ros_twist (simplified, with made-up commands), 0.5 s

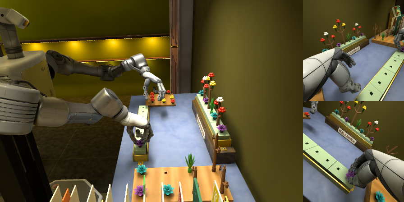R 570 -184 72, 0 7 -100, 99 14 1, 15, tips 16 33 134, 26 62 136, 7 66 134, -11 46 62. L 629 141 113, -9 -41 -91, -92 39 -9, 62, tips 12 -12 134, 25 -89 136, 7 -90 135, -11 -44 71. Base. Camera 640 -918 586, -2 91 -42, 100 0 -5

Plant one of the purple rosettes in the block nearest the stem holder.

right_twist: {linear: {x: 0.001, y: 0.000, z: 0.011}, angular: {x: 0.00, y: 0.01, z: 0.00}}
right_gripper: {position: 0.000}
right_thumb: {thumb_x: 0.010, thumb_y: 0.047, thumb_z: -0.023}
right_index: {index_x: -0.004, index_y: -0.024, index_z: -0.010}
right_middle: {middle_x: -0.001, middle_y: -0.021, middle_z: -0.010}
right_ring: {ring_x: 0.000, ring_y: 0.000, ring_z: 0.000}
left_twist: {linear: {x: 0.001, y: 0.000, z: 0.000}, angular: {x: 0.00, y: 0.00, z: 0.00}}
left_gripper: {position: 0.062}
left_thumb: {thumb_x: 0.000, thumb_y: 0.000, thumb_z: 0.000}
left_index: {index_x: 0.000, index_y: 0.000, index_z: 0.000}
left_middle: {middle_x: 0.000, middle_y: 0.000, middle_z: 0.000}
left_ring: {ring_x: 0.000, ring_y: 0.000, ring_z: 0.000}
cmd_vel: {linear: {x: 0.000, y: 0.000}, angular: {z: 0.000}}
